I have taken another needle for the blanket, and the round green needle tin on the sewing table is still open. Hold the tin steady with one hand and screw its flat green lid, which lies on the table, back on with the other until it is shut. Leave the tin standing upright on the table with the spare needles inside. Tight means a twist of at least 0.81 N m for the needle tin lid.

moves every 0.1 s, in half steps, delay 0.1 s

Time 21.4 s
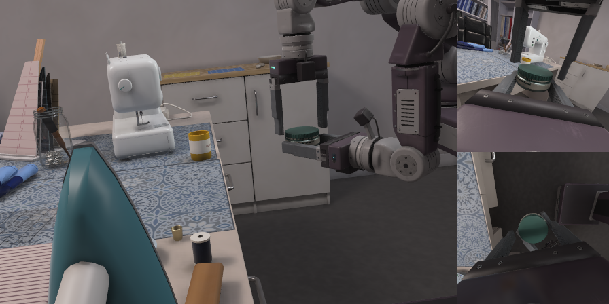C515 R534561489499600499591502541092e591493521 L532568492433500574574499567072e585505443

R504488503490412541500
R504492503493412552500
R504496503498414558500
R502498500504418561500
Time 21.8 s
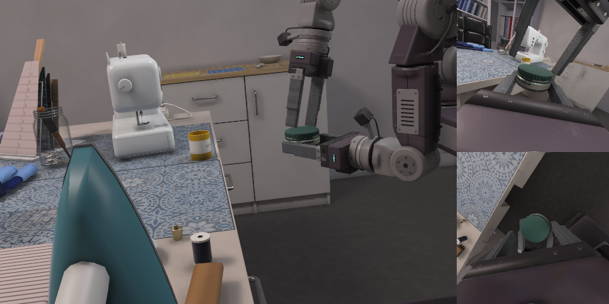C515 R535559489474596486543524587092e606478530 L532568492433500574574499567072e585505443

R502498502510428560500
R502498500512438558500
R500502500516444559500
R496508499520448561500
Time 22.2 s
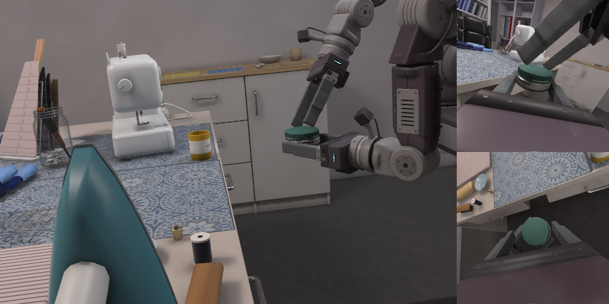C515 R535559489447579470479523595092e618471537 L532568492433500574574499567072e585505444

R494512497513462552500
R492514499501484536500
R494510497493496521500
R498504498495500509460
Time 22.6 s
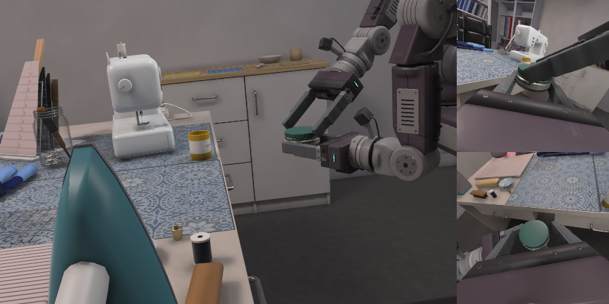C515 R533562489431560460450500587092e617472536 L532568492433500574574499567072e585505444

R500500500497500504460
R500500500500500502460
R500500500500500500460
R500498500500500500490
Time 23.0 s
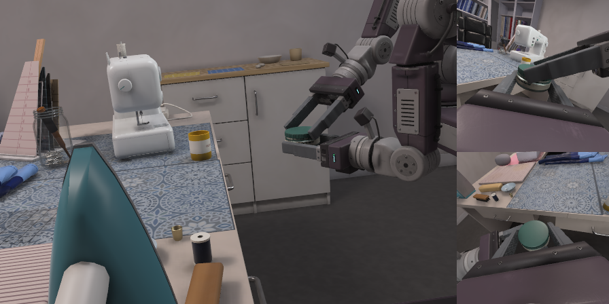C515 R533562488428556458450500586072e615473535 L532569492433500574574499567072e585505444

R502498502500500500490
R502498502500502500490
hold
R500500500500500500500
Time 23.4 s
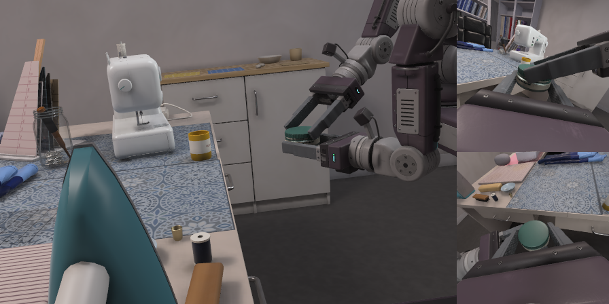C515 R533562488428556459450500587072e615473535 L532568493433500574574499567072e585505444

hold
hold
L502498500500500500524
hold
hold
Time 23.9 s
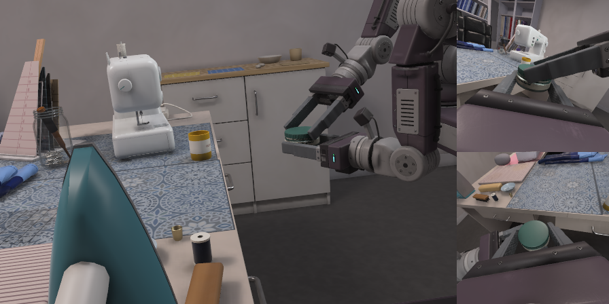C515 R533563488428556458450500586072e615473535 L532569493433501574574499567072e585505444

hold
hold
L511504493
L523514479
R491498493 L538520461
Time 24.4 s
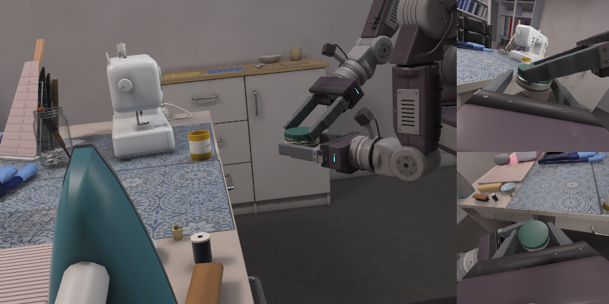C515 R533563488428556458450500587072e614473535 L532569492433501574574499567096e585505443

R470498482 L551522448
R444502466 L556516441
R420508453 L556506441
R407514443500502502500 L551500448
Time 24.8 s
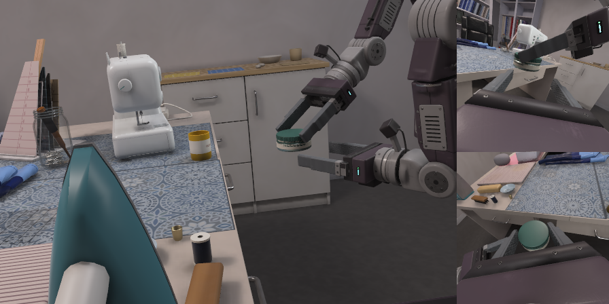C515 R524563483429556458450500586072e607478531 L543573480432500574574499568096e588509427

R401520440 L540498461
R401524440 L525498477
R401526442
R404526447
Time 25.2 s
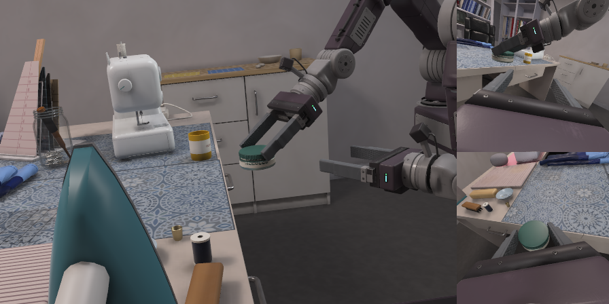C515 R505568472428556459451500587072e595488524 L550573472432500574574499568096e592509420

R410524450 L502498502
R420522453
R429520458
R444520466
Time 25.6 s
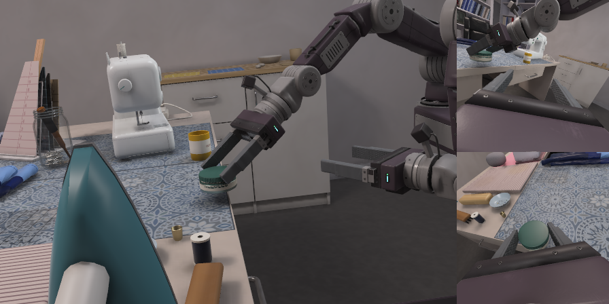C515 R483575460428557459450500587072e581512516 L550573472433501574574499567096e592509419

R459518474
R474514484
R489510494
R498508500
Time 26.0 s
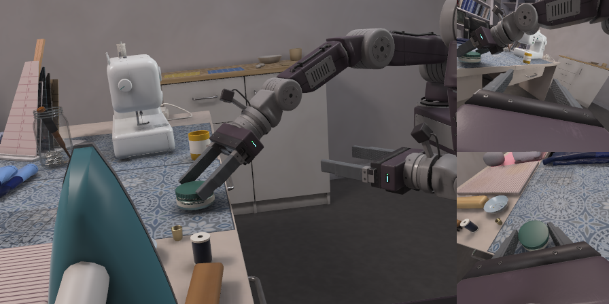C515 R474579455428556459451500587072e578526514 L550573472433501574574499567096e592509419

R500504500
hold
hold
R504500503
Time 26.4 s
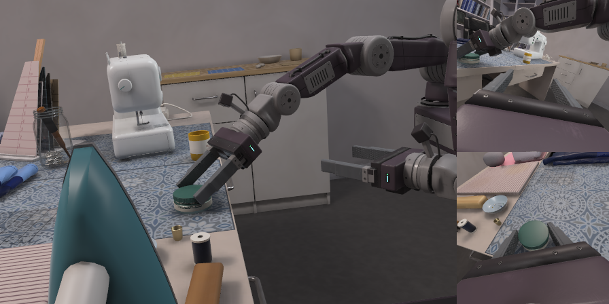C515 R474580455428555459451499587072e577527514 L550573472433500574574499567096e592509419

hold
R504500503500500498524
hold
hold
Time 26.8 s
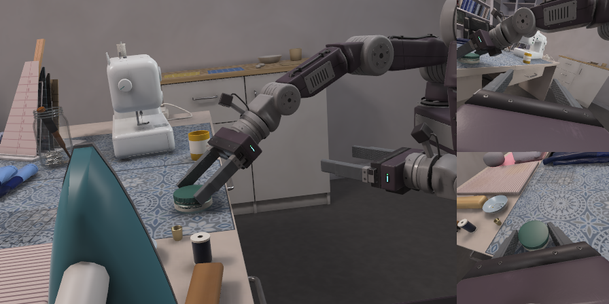C515 R474580455428556459451500587092e577527514 L550573472433500574574499567096e592510419

hold
R504492503
R513478508
R524462515
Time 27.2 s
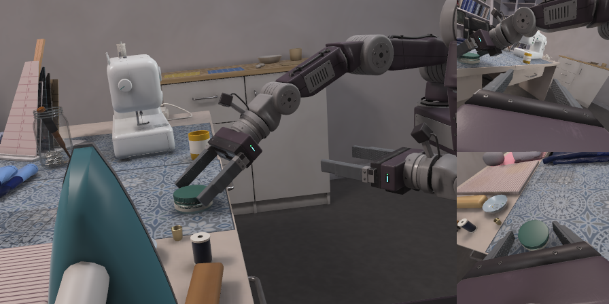C515 R474579455428556459451500587096e577526514 L550573472433500574574499567096e592509419

R537444523
R545434528
R549430529
R547434526
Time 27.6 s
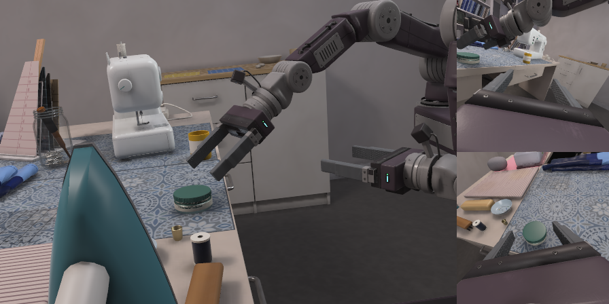C515 R482568460428555459450500587096e582508516 L550573472433500574574499567096e592510419

R538446521
R526462516
R513480510
hold
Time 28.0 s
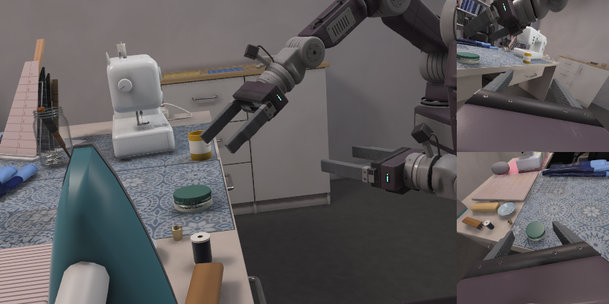C515 R489558463428556459450500587096e589495520 L550573472433500574574499567096e592510419

hold
hold
hold
hold
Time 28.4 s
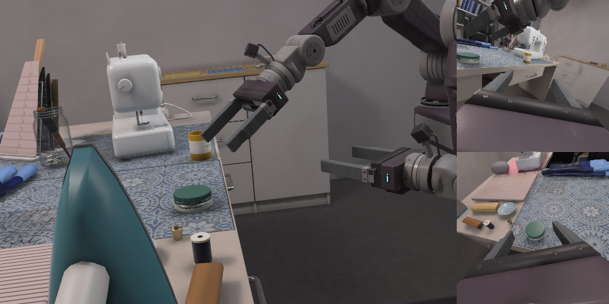C515 R489558464428556459451500587096e590495521 L550573472433500574574499567096e592509419

hold
hold
hold
hold
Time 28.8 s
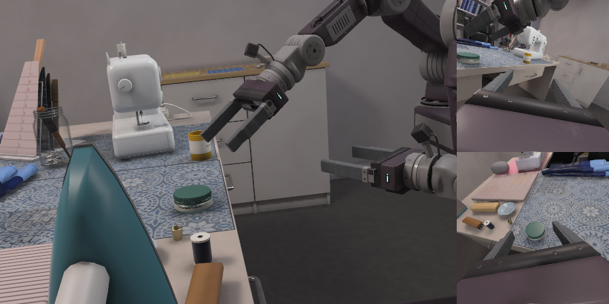C515 R489558464428556459451500587096e590495521 L550573472433500574574499567096e592509419

hold
hold
hold
hold
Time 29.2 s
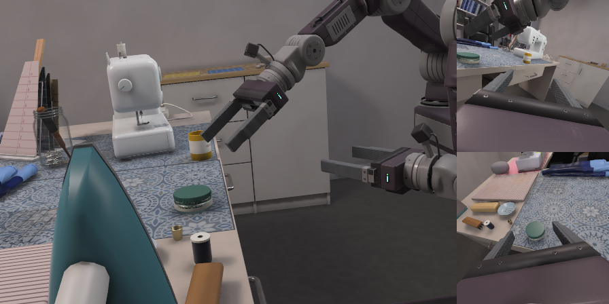C515 R489558464428556459451500587096e590495521 L550573472433500574574499567096e592509419

done
